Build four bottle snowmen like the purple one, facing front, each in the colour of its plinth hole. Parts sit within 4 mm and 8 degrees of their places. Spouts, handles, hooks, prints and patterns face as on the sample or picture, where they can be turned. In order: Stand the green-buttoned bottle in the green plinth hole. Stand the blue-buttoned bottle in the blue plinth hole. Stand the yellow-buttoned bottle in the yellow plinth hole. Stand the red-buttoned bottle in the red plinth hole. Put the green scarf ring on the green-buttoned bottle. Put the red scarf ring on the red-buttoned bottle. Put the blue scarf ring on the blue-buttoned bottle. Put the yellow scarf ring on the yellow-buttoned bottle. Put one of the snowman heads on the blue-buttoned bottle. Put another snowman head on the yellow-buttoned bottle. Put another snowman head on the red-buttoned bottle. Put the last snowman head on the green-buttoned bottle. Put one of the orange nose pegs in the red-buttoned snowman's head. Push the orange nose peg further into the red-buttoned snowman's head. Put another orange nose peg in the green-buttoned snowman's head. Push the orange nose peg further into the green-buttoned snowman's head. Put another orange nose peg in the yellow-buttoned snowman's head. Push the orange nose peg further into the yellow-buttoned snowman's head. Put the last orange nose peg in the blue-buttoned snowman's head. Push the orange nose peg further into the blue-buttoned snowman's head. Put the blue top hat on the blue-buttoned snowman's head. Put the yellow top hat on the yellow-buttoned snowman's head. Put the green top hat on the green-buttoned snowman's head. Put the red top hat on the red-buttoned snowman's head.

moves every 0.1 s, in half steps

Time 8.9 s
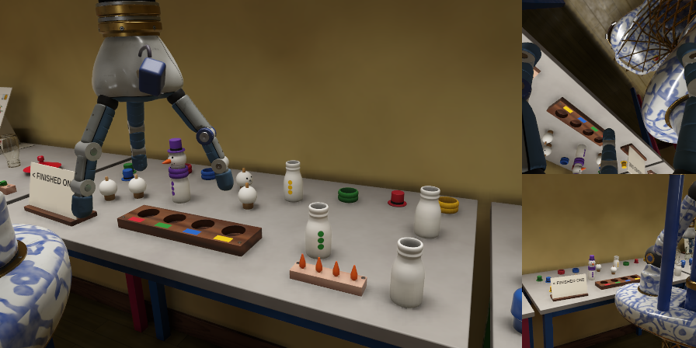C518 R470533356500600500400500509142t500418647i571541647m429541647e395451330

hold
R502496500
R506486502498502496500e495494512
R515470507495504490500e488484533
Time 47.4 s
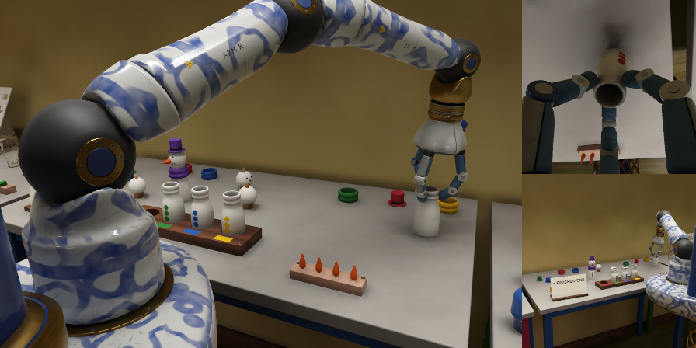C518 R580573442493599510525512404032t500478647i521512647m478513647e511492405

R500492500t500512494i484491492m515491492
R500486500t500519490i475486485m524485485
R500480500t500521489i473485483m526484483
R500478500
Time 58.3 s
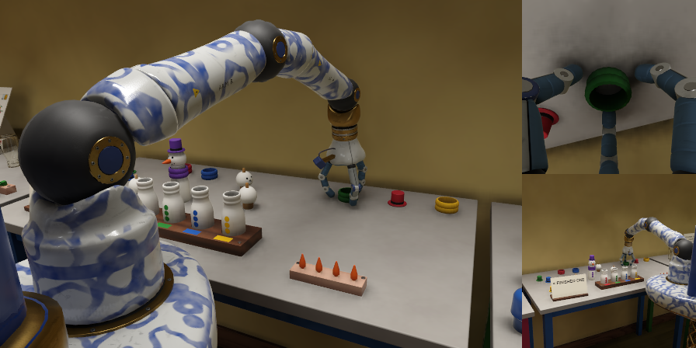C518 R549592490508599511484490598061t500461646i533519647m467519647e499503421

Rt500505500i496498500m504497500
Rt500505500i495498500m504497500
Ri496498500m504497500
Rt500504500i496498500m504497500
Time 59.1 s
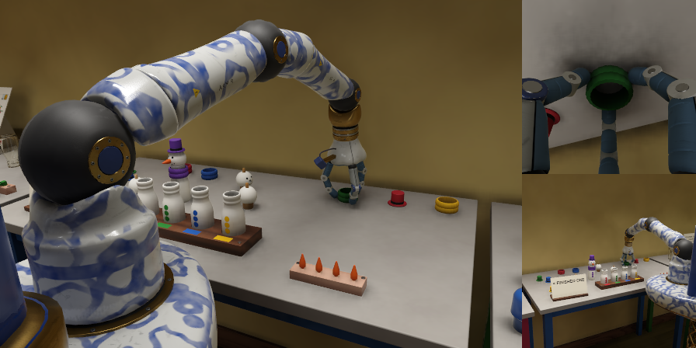C518 R549592490508599511484490598046t500469646i527515647m473515647e499503421

R500480500t500516494i478488490m521488490
R500478500
R500486500i480489491
R500494500
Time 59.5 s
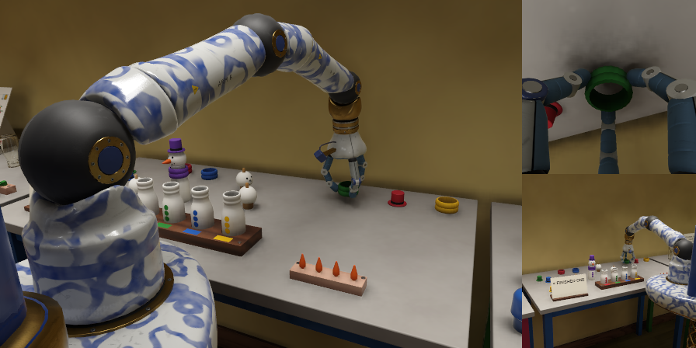C518 R549588490508599511484490598043t500470646i526515646m474514646e499501420

hold
hold
R490478497
R475456492
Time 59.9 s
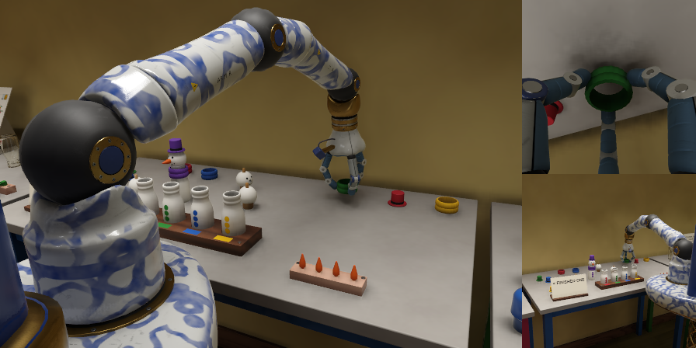C518 R548585490508599511484490598043t500470646i526515646m474514646e498499420

R451442483498496500500
R426444473498492500500
R410450468498490500500
R404456466498488500500
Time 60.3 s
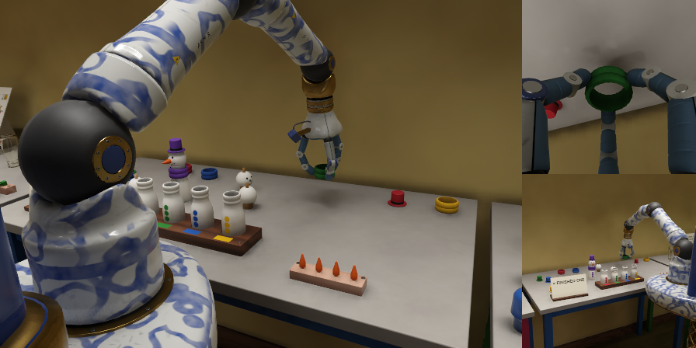C518 R531573484508599511478491597043t500470646i526515646m474514646e489480415

R400462467498484500500
R398464467496482502500
R397468465496482502500e444442466
R397472465496480500500
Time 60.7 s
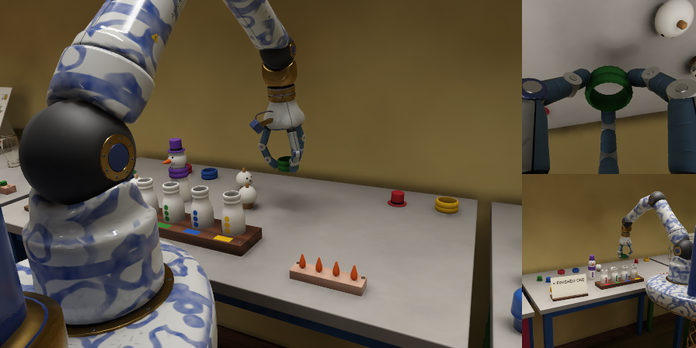C518 R509566476506599511466492594043t500470646i526515646m474514646e476464407

R395472465496480500500
R396474467498480502500
R395476465498480502500
R395478465496480500500
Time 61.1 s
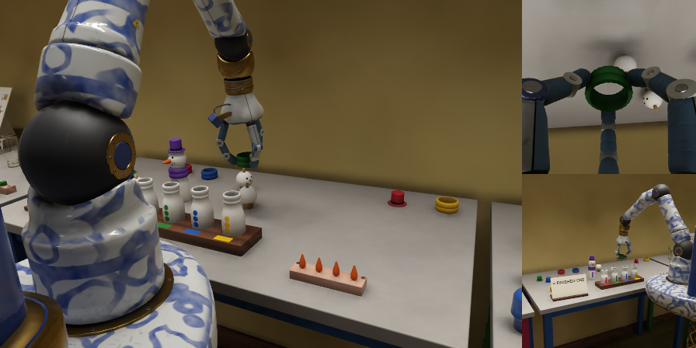C518 R486560469505599511452493587043t500470646i526515646m474514646e466454398

R395478465496480500500
R396482467498482502500
R395486465498484502500
R395494465498486502500
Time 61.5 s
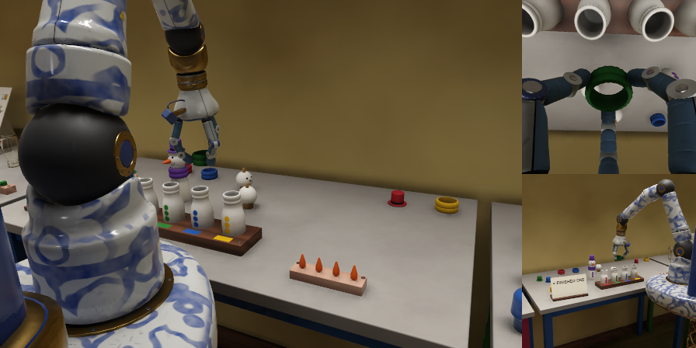C518 R463557461504599511441494580043t500470646i526515646m474514646e457449389

R406504468498490502500
R422516475498492500500
R449526483i481488491m521491491
R473530492
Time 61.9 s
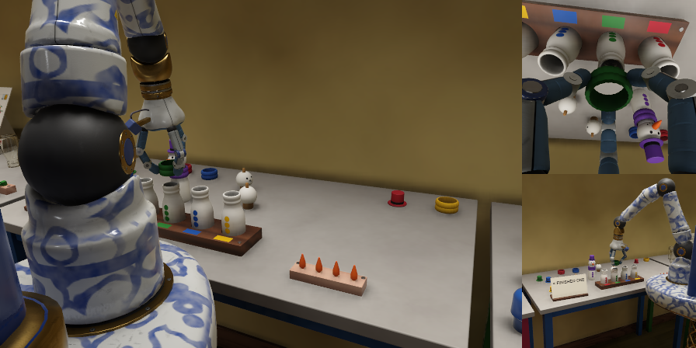C518 R448561456503599510437494578043t500470646i526515646m475514646e452447387

R492518499500500502500
R498506500
hold
hold
R502504500500500502500
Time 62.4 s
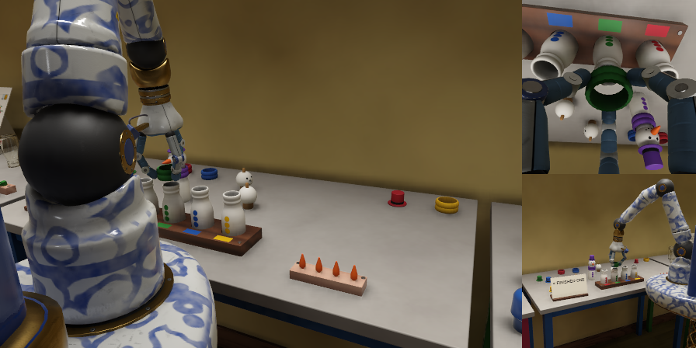C518 R447563456503599510437494578043t500470646i526514646m475514646e452448388

R502508498m520490491
R502510498
R500510500
R500512500
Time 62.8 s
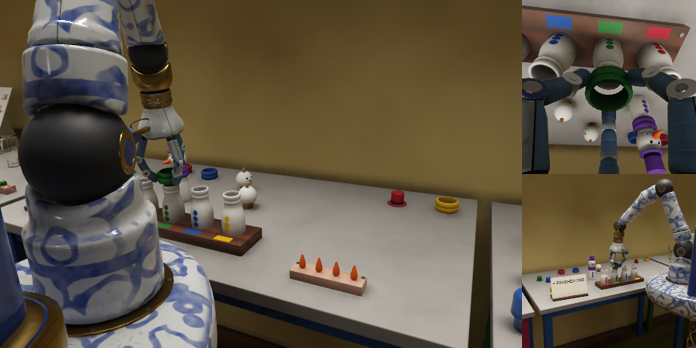C518 R448565456502599510437493578043t500470646i526514646m475514646e452449389

R500514500
R500516500
R500518500
R500524500
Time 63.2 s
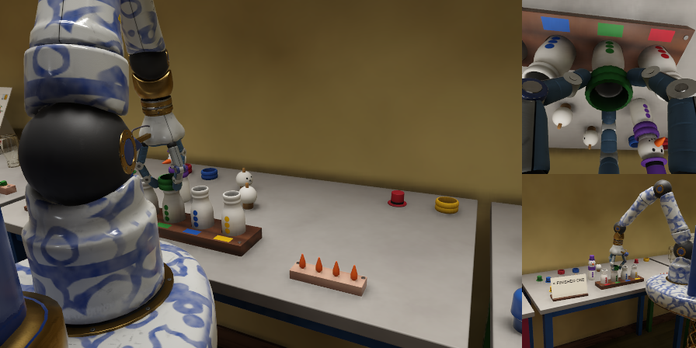C518 R448569456502599510437493578043t500470646i526514646m475514646e452450391

R500530500m519489492
R500526500
R500516498
R500508498
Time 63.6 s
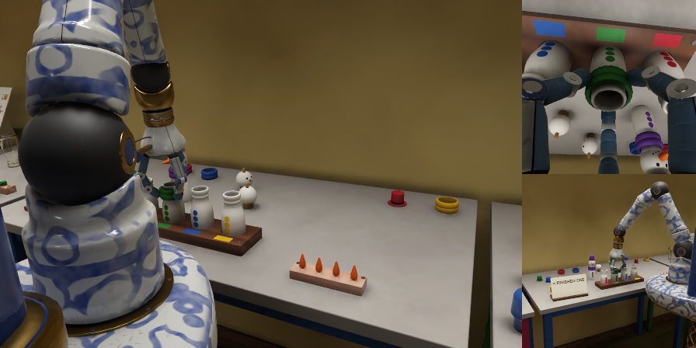C518 R448574456502599510437493578043t500470646i526514646m475514646e452452395

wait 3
Rt500512496i485492494m515492494
Rt500504499i495497499m505497499
Rt500499500i501500500m499500500
Rt500499500i501500500m499501500
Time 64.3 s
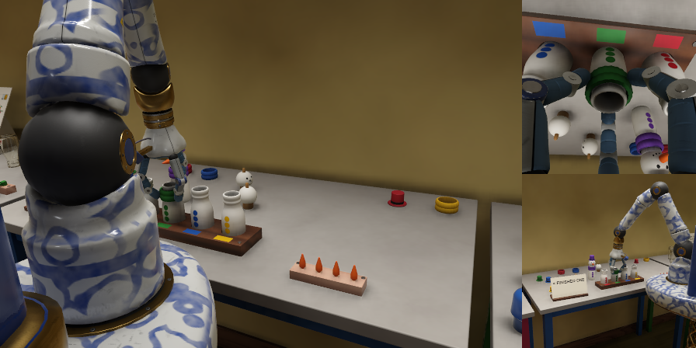C518 R448574456502599510437493578047t500468646i527516646m473515646e452452395

Rt500498500i502501500m499501500
R502496502t500498500m499501500
R504474506t500494500i505503500m495503500
R509452513t500493500i507504500m493505500
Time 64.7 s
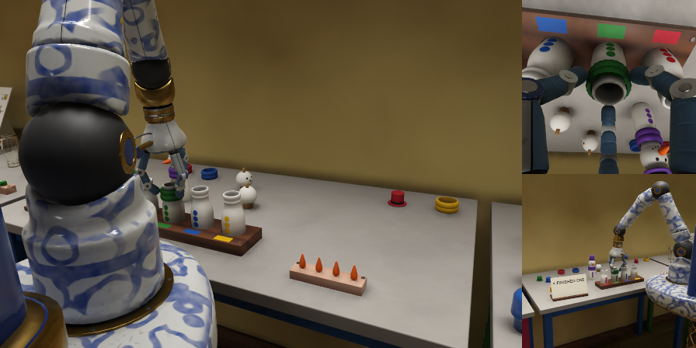C518 R448571457502599510437493578055t500464646i530517646m470517646e452451394

R529446540500504502500
R551450569500510502500t500497500
R562466586500514500500
R566478592502516500500
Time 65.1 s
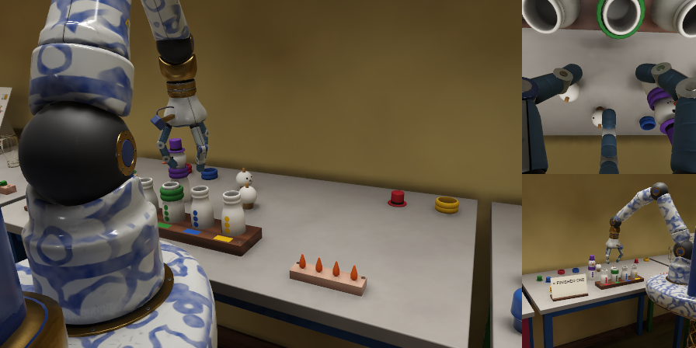C518 R459561472502599510444493582065t500460646i535520647m465520646e456453397

R566486594504520502500
R568492594504522502500
R569498596504522500500
R569502596504522500500
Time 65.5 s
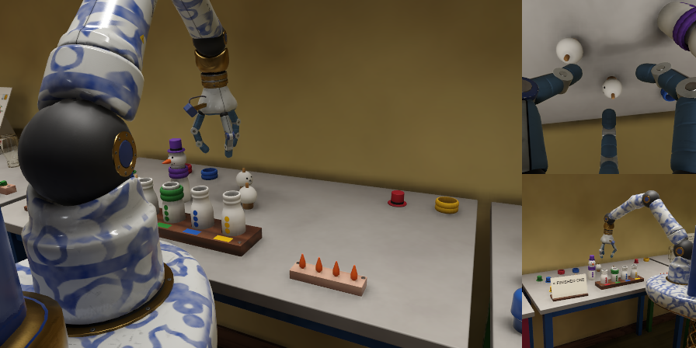C518 R474560493502599511458491590065t500460646i535520647m465520646e462463410

R569508596504520502500
R566514594506520502500
R558526584506516500500
R549536571504510500500
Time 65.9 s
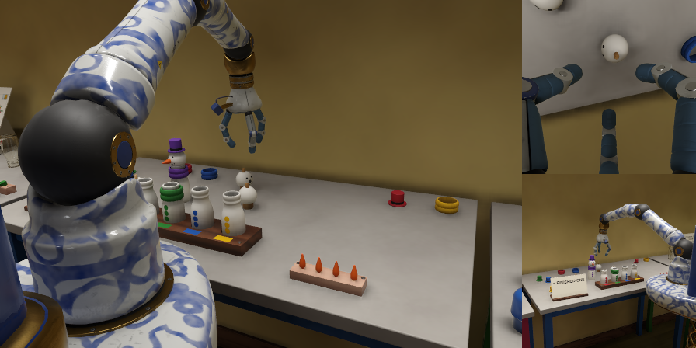C518 R488563512502599512470489595065t500460646i535520647m465520646e469482425

R531540546502506500500
R516538523
R505522510
R502508504
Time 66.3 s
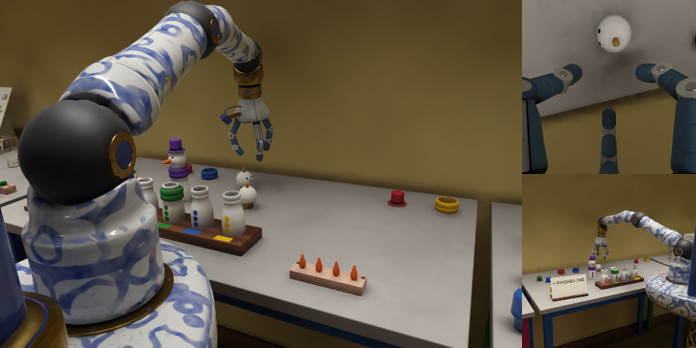C518 R491570517503599513472488595065t500460646i535520647m465520646e471495430

hold
hold
B500501500
B503506500
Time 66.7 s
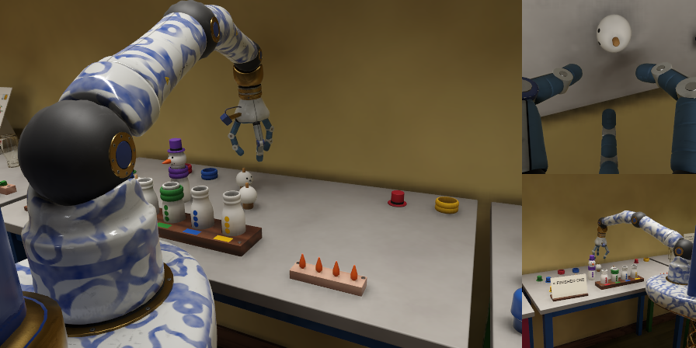C518 R491570517503599513472488595065t500460646i535520647m465520646e471494430

B508515500
B514526501
B520536502
B524544502
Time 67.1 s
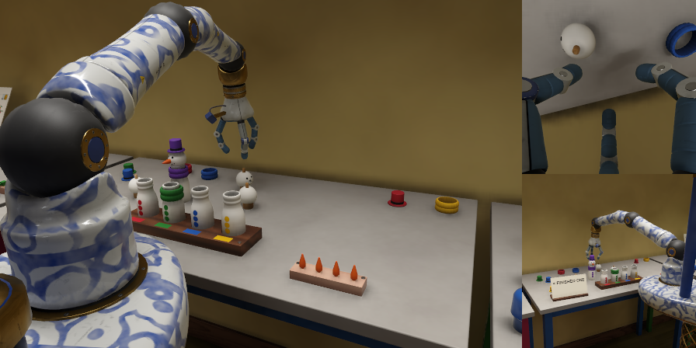C518 R479570525503599513471488595065t500460646i535520647m465520646e461494437

B527550501
B529553501
B530555502
B530555502
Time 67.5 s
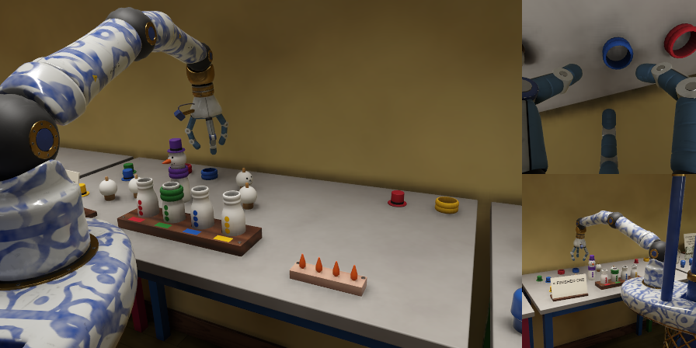C518 R455570540503599513471488595065t500460646i535520647m465520646e439494452

B528553501
B526548501
B522541501
B518533501
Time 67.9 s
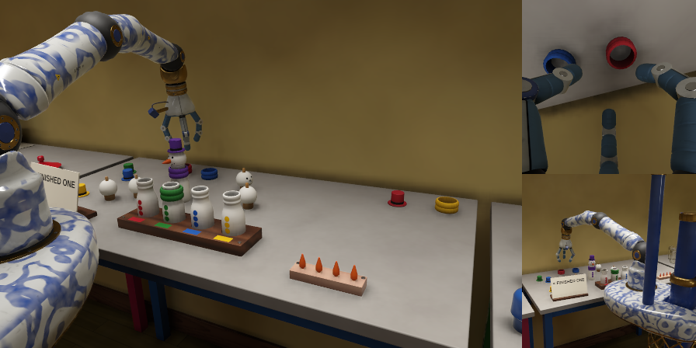C518 R436570553503599513471488595065t500460646i535520647m465520646e418494465

B512523501
B506512501
hold
hold
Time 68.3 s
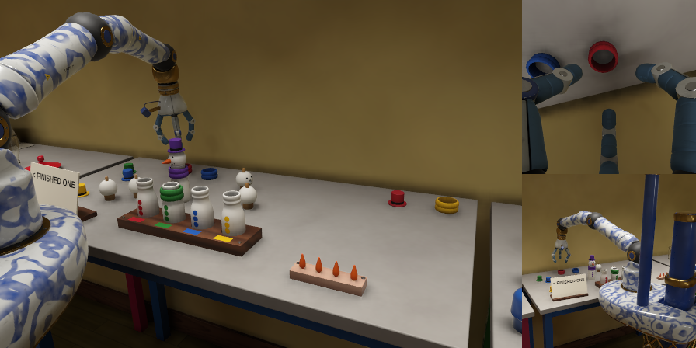C518 R431570556503599513470488595065t500460646i535520647m465520646e412494469

hold
hold
R504520502
R510542503
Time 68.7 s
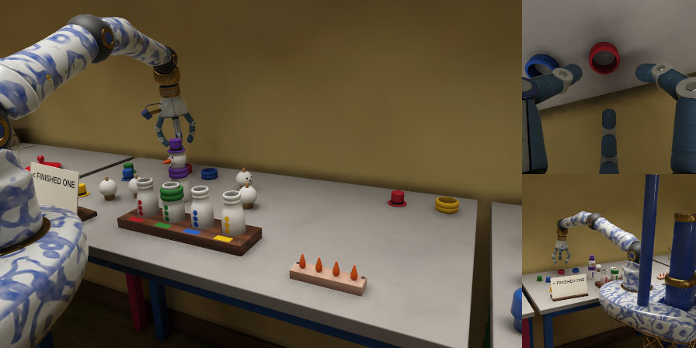C518 R432573556502599513470488595065t500460646i535520647m465520646e412495469

R508560503502500498500
R504568500
R500562500
R500552500502500500500
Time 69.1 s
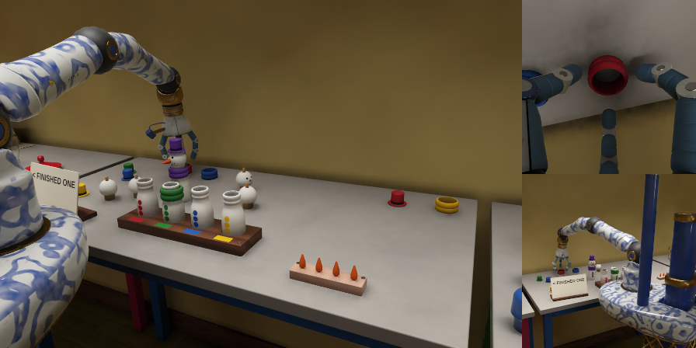C518 R433587556503599514470488595065t500460646i535520647m465520646e413501471

R500540500
R500528498
R500514500
hold
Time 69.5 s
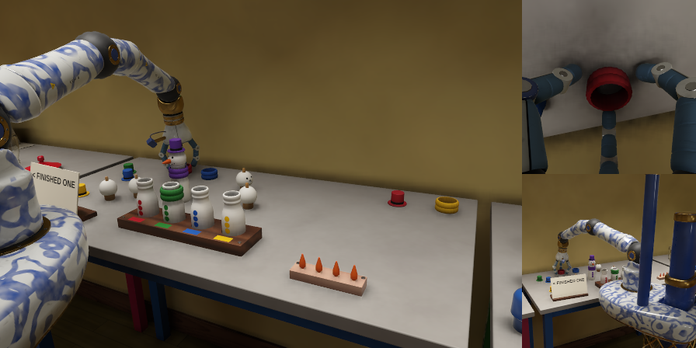C518 R433592556504599515470487595065t500460646i535520647m465520646e413503472

hold
R500504502t500504500i496498500m504498500
R502506502
Ri496498500m504498500
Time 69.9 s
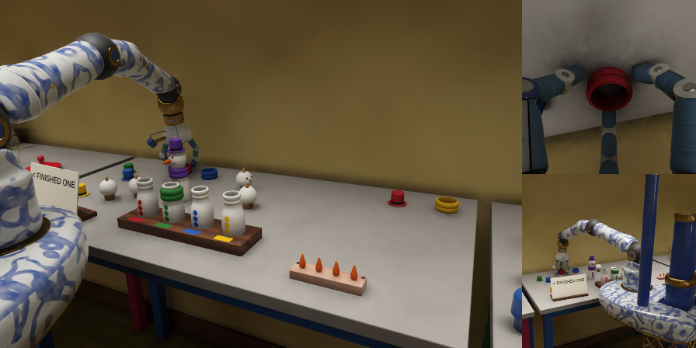C518 R433592556504599514470487595059t500462646i532519647m468519647e413504472

Rt500504500i496498500m504497500
Ri496498500m504497500
Rt500504500i496498500m504498500
Rt500504501i496497500m504498500
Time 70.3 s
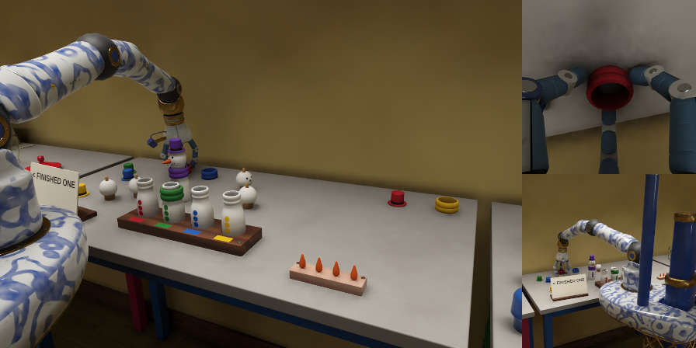C518 R433592556504599514470488595050t500466646i528516647m472516647e413504472

Ri496497500m504498500
R498498500t500504500i501500500m504498500
R498492502t500501500i499500500m501500500
R500482502t500506498i490495497m508495497
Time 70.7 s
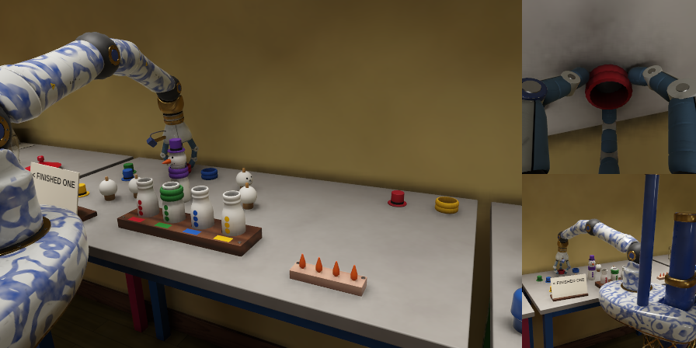C518 R433591556504599514470487595047t500468647i527516647m474515647e413504472

R500476500t500512496i482490493m516490493
R500484498t500517494i478488490m521488490
R500494500t500516494
hold
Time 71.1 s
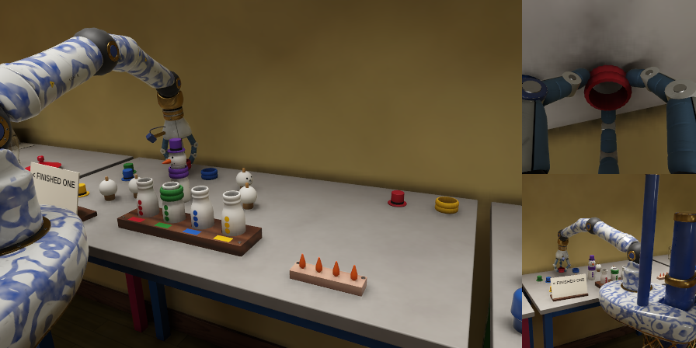C518 R433588556503599515470487595043t500469646i525515646m475514646e413502471

Ri480488491
R500494498
R500474496
R499448492
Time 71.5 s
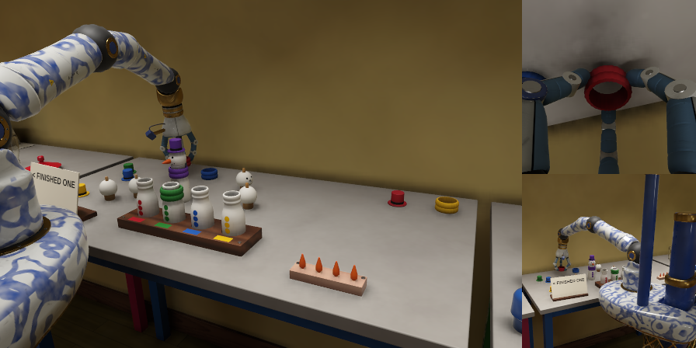C518 R433584556503599515470487595043t500469646i525514646m475514646e413500471

R500424476
R501410458498502500500
R500412436498504502500
R499422422498504502500
